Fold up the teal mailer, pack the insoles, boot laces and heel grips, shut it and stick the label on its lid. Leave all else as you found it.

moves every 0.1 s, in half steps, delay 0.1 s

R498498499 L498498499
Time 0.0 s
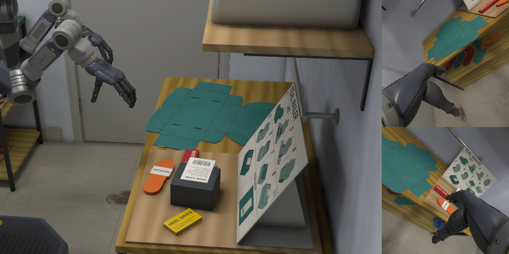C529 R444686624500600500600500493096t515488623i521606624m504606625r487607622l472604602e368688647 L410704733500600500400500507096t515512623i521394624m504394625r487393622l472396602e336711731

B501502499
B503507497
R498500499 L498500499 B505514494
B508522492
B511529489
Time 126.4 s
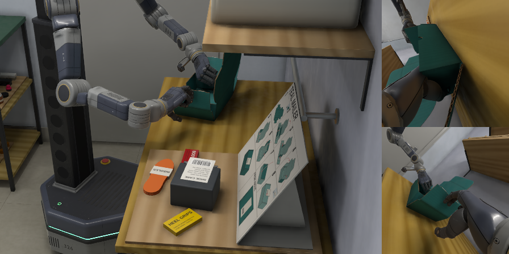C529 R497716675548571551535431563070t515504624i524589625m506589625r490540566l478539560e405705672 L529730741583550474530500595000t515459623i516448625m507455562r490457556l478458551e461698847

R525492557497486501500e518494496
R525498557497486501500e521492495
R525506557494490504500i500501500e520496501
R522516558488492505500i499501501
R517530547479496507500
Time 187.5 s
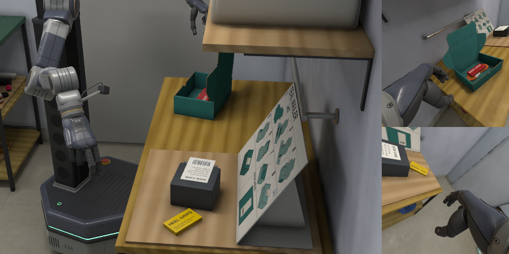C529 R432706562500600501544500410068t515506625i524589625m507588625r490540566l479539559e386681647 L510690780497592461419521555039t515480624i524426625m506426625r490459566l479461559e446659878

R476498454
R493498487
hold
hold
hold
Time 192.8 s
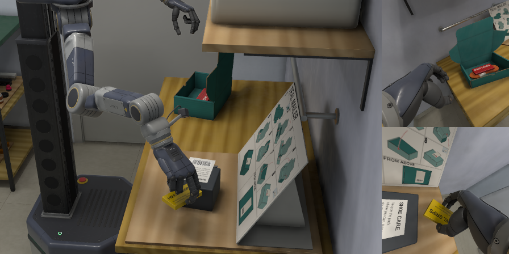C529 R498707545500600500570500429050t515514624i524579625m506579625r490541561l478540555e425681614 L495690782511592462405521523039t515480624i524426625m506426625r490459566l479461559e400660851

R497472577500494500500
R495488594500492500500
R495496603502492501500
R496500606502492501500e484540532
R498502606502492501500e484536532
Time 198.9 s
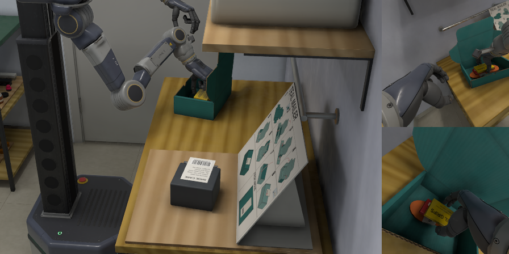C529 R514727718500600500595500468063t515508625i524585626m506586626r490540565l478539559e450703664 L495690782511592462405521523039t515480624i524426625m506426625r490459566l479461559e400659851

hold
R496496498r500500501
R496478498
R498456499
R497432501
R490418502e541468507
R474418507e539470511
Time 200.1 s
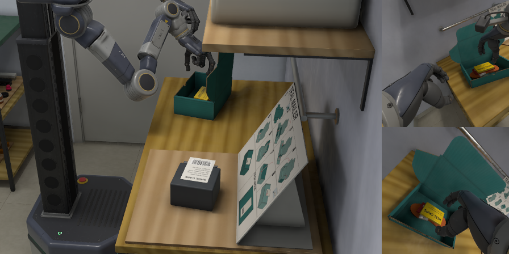C529 R508704721500600500595500467063t515508625i524586626m506586626r490540566l479539560e460696668 L495690782511592462405521523039t515480624i524426625m506426625r490459566l479461559e400660851

B499501499
B495507493
B487517482
R495498502 B478529469
B471539460
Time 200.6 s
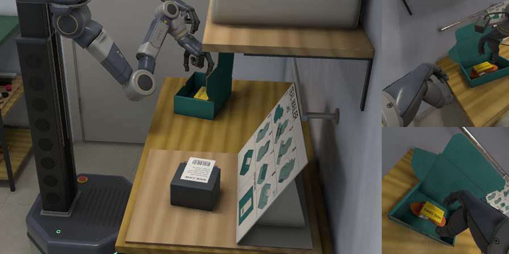C529 R505705720500600500593501464063t515508625i524586626m506586626r490540566l479539560e452696671 L494691782509592462406520527039t515480624i524426625m506426625r490459566l479461559e402660858

B467545455
B467546453
B469543456
B474536463
B481525473
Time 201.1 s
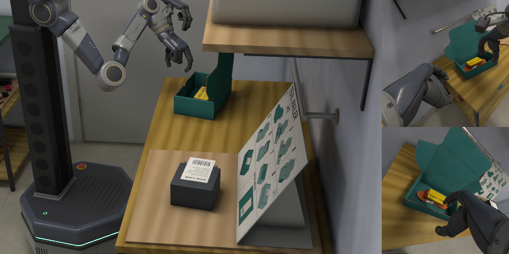C529 R487704729500600500586500449063t515508625i524586626m506586626r490540566l479539560e428696688 L487690792503592460412521542039t515480624i524426625m506426625r490459566l479461559e409660880

B490513485
hold
hold
hold
hold
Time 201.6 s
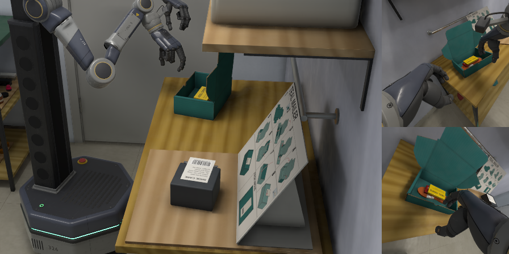C529 R484705729500600500584500446063t515508625i524586626m506586626r490540566l479539560e424696690 L486690792501592461413521546039t515480624i524426625m506426625r490459566l479461559e411659883

hold
hold
hold
hold
R526468488495492488500t500504500i500497500m500496500 L505512473504512496500
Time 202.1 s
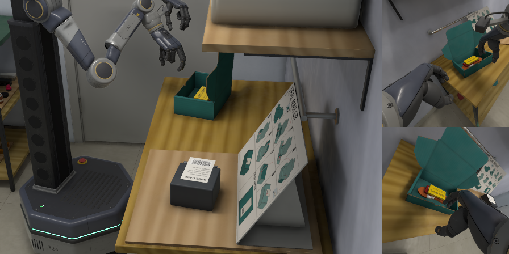C529 R483704730500600500584500446063t515508625i524586626m506586626r490540566l479539560e424696690 L486690793501592461413521545039t515480624i524426625m506426625r490459566l479461559e410660883

R555438480489486477500t500511500i500489500m500488500 L511528452508524488500
R566428475488484471500t500511500m500488500 L515534443511528487500
R566430475488484471500t500511500i500489500m500487500 L514532442511526487500
R564430474488482471500t500510500m500494500e517466471 L511532443509526487500
R564428476488482471500t500508500i500494500m500494500e514466471 L511532443509528487500
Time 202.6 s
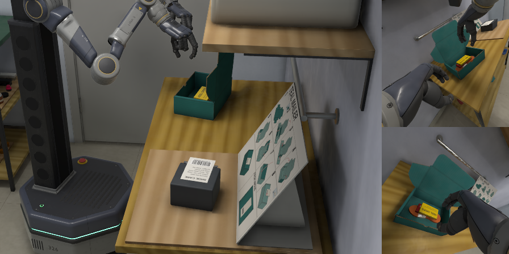C529 R500688724522597491588476458038t515520625i524573626m506571626r490540566l479539560e430687684 L489698780502595468428524565039t515480624i524426625m506426625r490459566l479461559e429664879

R561426477488486474500t500503500i500495500e514466476 L511530443508528488500
R559424476490488479500t500502499i500496499m500497499 L513530444510526489500
R555424479496492487500t501509498i499493499m500495498r500500498l500500498 L513532444511526487500
R555430479t500501500i500499500m500500499r499500500l500499500 L511532443509528487500e567500460
R568460476m500501500l500500501 L511532443508528488500e564498458
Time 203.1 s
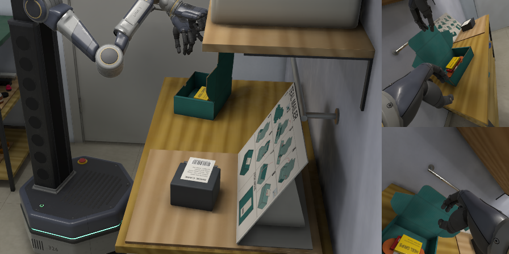C529 R518667718540591487586458471021t515529624i523565625m506565624r490540565l479539559e436675681 L493708765505597476450524583039t515480624i524426625m506426625r490459566l479461559e448665869

R574490472r500500501l500500501 L513530448508524488500e557500457
R548504480m500501501 L507518468504514491500
R515502492i500501500
hold
L495496502500500500500
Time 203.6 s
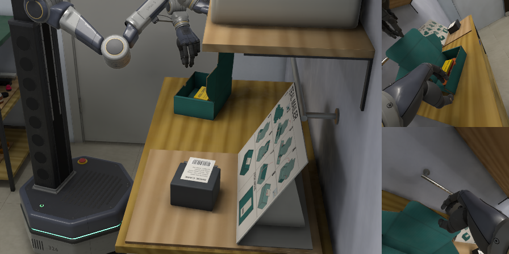C529 R531665714540591487586458471026t515526624i524567626m506567625r490540566l479539560e439671682 L496713756509597479464523591039t515480624i524426625m506426625r490459566l479461559e456665864

hold
L499500497
hold
hold
L496498498
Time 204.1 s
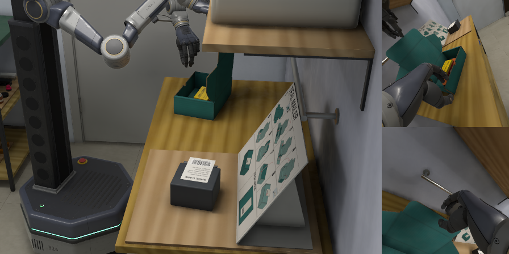C529 R531665714540591487586458471026t515526624i524567626m506567625r490540566l479539560e439672682 L496713756508597479464522591039t515480624i524426625m506426625r490459566l479461559e456665864

hold
L496498498
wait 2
Lt504498501i500495501m500499500
Lt529484498i501479500m500488502r500502506l500500501
Lt549463486i502459493m500469502r498492534l500500514
Lt548444468i503443477m499436488r493449554l492479540
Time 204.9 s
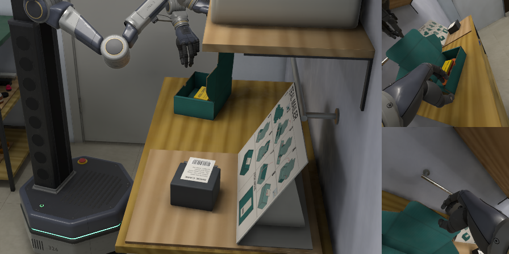C529 R531665714540591487586458471026t515526624i524567626m506567625r490540566l479539560e439672682 L496713756508597479464522591041t522478625i524420626m506423626r490460567l479461560e456665864

Lt521436456i501456477m498437477r492405532l483436538
Lt495447461i500475482m498460481r493404498l478421513
Li500491492m499486489r499440477l486437488
Lt493489491i501493493m500492492l496475486
Lt493497500r501495494l502492493
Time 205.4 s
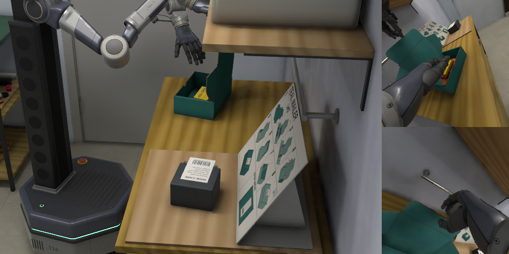C529 R531665714540591487586458471026t515526624i524567626m506567625r490540566l479539560e439672682 L496713756508597479464522591027t560398575i526361601m505352608r482358601l459383591e456665864

R498510499t500506500i500494500m500495500 L496514498t496498500m500495495r500499498l501496496
R499530497 L496542498i500499499
R498540495i500494500m500495500 L498562499t498499500
R497534496t500505500i500494500m500494500 L498566499500502500500t499500500
R496522500t500504500i500494500m500495500 L498558499t501501500
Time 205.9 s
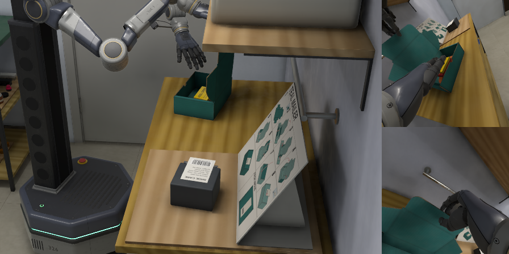C529 R531671713540591487586458470015t515532624i524561626m506562626r490540566l479539560e436676681 L496723756508597479465522591030t556396574i527356597m505346602r482355597l460378586e454671862

Rt500504500i500494500m500494500 L498542499t501500500
R496498500499502497500t500505500i500493500m500494500 L496530500t501500500e502508492
R496496500497502492500t500505500i500494500m500494500 L497526501
R493500501493500483500t500505500m500494500e487514491 L498520499t499499500
R488502501491500473500t502514495i498491496m499495497r500500499l500500499 Lt501500500i500501501
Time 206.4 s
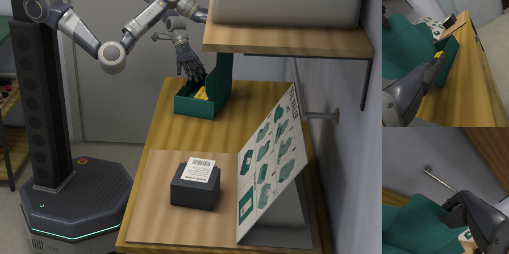C529 R530673713544589485583453471003t515536625i525555627m506553626r490540566l479539560e434678681 L496733756508597478465523591031t557396574i526354594m505346602r482355597l460378586e453675861

R483506503489500468500t504528487i495484492m499490493r500500497l500500497
R480508504488500465500t506538478i494479489m498486489l501500497 Lt500500499i501503504
R478508504487500464500t505536480i495482491m499485490r500500497 Lt499500500i501504505
R474510507487500464500t505535481i496481492m498484490r500500497l501501497 Li501505506
R473514509488500465500e455540495 Li501506507
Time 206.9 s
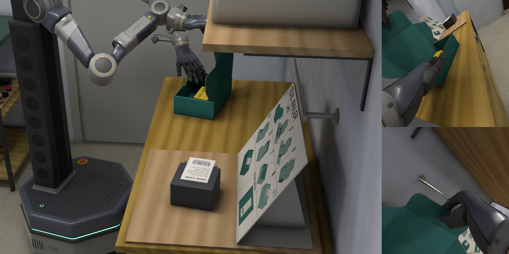C529 R526674715568569476565428477000t515539624i525552625m507552624r490540563l479539557e424691679 L496734756509597478465524591031t556396574i526353593m505346602r482355597l460377585e453675861

R474518507491500469500r500500497
R476520508493500479500r500500497l500500498 Li501506507
R477524506494500490500 Li501507507
R481530506t505535481m499484491r500501497l500500498 Li501507508
R485534504499500502500
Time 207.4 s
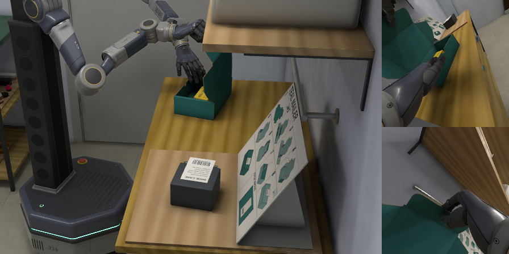C529 R520677717581552472549415483000t515540624i525551626m506552624r491540559l479540553e415698679 L496733755509597478465524591030t556396574i526356595m505346602r482355597l460377585e453675861

R490540502t502518493i496491496m500491496r500500499 L497506501i502506507
R495546502t500499500i500499500m500499500r500499501l500500501 Li502507507
R498548499t500498500i500501500m500502500
R498548499t500498499i501503500m500503500 Li502507508
R501548498t500502499i500500499m499499499e491506500 Li502507508
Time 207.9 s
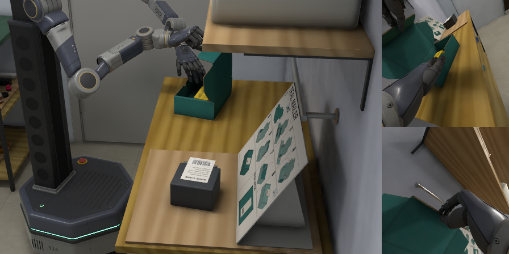C529 R517683718581551472549414483003t515536625i525553626m506554625r491540558l479540553e411701680 L496733755509597477465524590030t556396574i526356596m505346602r482355597l460377585e453675861

R506550496t500503499i500500499m499499500
R505534498t500497499i500510500m499505500r500500502l500500502
R498510499t500493498i498512497m499510499r500500503l500500503
R496484500t500492498i498514497m500509498r500500504l500500503
R496464500t500495500i497510498m500507499r500500502l500500503
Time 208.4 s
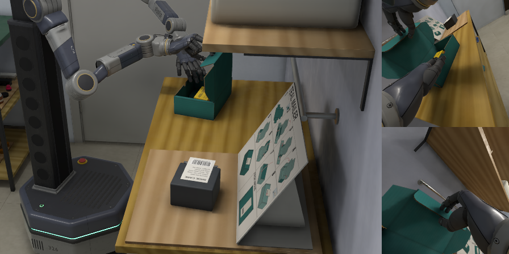C529 R517689718581552472549414483021t515529624i526564626m506566626r491540560l478540555e409702680 L496733755509597477465524590030t556396574i527356596m505346602r482355597l460377585e453675861

R494456499t500500501r500500502 L495490502
R488454501i499498501r500500502l500500502 L495462502
R471452508i501495501m501498500e509492496 L500450504499496506500
R444450519i501495501m501496501r499500502 L506458505489490517500i500498498
R436464506507498504500r499501502l501499501 L509468509483486525500i499495494
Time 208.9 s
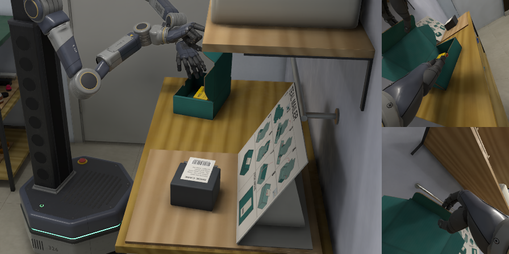C529 R514678719580553473550415483032t515525625i523572625m506572625r491540564l478540558e412700680 L496727756507597477464524590027t556396574i528363604m505346602r482355597l460377585e453673862

R450488479520494510500 L511474510481486529500i499494494
R466502456529490514500e453512478 L512476508479486528500i499496496
R471504450532488516500e452508476 L511476505479484528500
R469504451532488516500e453508478 L510476507479484528500
R468504453532488516500e454506479 L511476510479486528500
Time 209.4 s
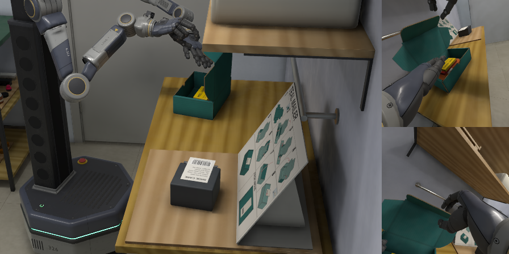C529 R500675713575566492561427470029t515525625i524569625m507569626r490540566l479539559e399704676 L499719758485589458443527578030t556396574i527356597m505346602r482355597l460377585e448677864

R470506453532490516500e457502478 L511476510480486526500
R470506453532490516500 L509478509482484527500
R470508453532488516500 L509480509481484529500
R470508453532488516500 L509478509479486528500
R470506453531488518500 L509478509479486528500
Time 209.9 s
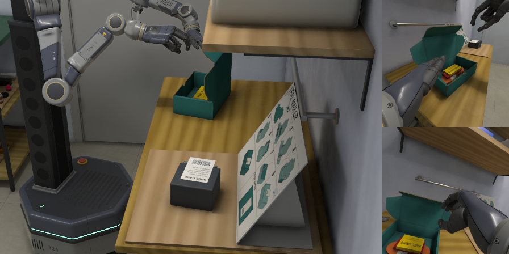C529 R492677701564574521574448457029t515525625i524569625m507569626r490540566l479539559e386704670 L501712760471573439426523563030t556396574i527356597m505346602r482355597l460377585e443682863

R471506454531488518500 L509478509479484528500e489510499
R471508454532488516500 L509478509479484528500
R470510453532488516500e462484477 L509480509480486526500
R474510458533488514500 L506478510480486526500
R486510462534490513500 L506478510481484529500
